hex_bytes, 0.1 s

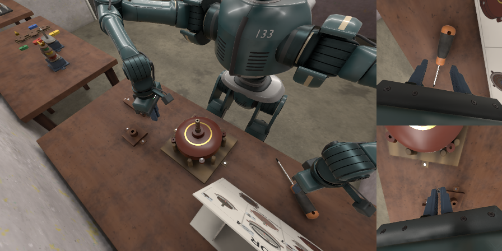R -160 488 387, -1 100 1, -31 1 -95, 8. L 304 547 142, 11 99 4, -96 12 -25, 50. Base. Camera 623, -7 82 57, 100 8 0

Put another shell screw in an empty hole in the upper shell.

8E28BD81F7FF8076A3FFF8008008008008008008B3800800800
